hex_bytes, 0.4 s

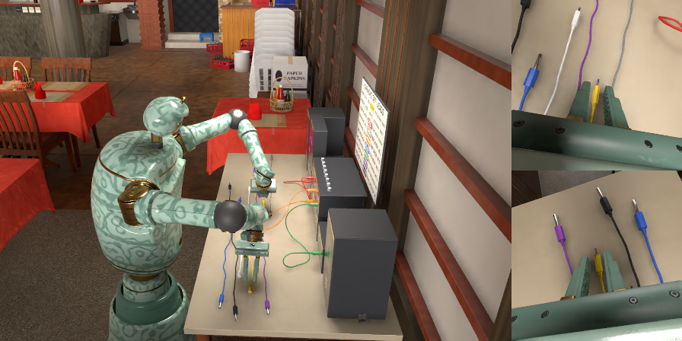R -18 964 1188, -8 78 -62, -99 -1 11, 21. L 33 964 1766, -1 79 61, 100 0 1, 20. Base. Camera 1013, 0 43 90, 100 0 0

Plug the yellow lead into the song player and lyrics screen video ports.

7117EF91D7EB80181ECE971A82A9338198037E2D0A800800800
